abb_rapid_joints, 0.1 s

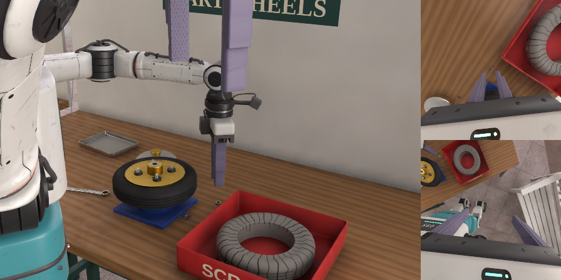R joints -2 138 47 93 148 -116 40, 280 -277 492, 0 0 -100, 0 -100 0, 128. L joints 85 32 -88 78 86 -89 30, 543 183 77, 0 0 -100, -29 -96 0, 28. Torso joints 361. Base. Camera 53 -747 620, 41 82 -39, 90 -44 1
T_ROB_R: MoveAbsJ [-1.8,138.0,47.3,92.8,148.1,-115.6,40.0], vmax, fine, tool0;
T_ROB_R: g_MoveTo 128.0;
T_ROB_L: MoveAbsJ [85.0,31.7,-87.7,78.5,86.0,-89.1,30.1], vmax, fine, tool0;
T_ROB_L: g_MoveTo 28.2;
Set_torso [361.4];
Set_base [0.0,0.0,0.0];

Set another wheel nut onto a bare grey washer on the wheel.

T_ROB_L: MoveAbsJ [82.1,31.6,-88.2,77.9,83.7,-86.2,34.6], vmax, fine, tool0;
Set_base [0.1,0.1,0.0];
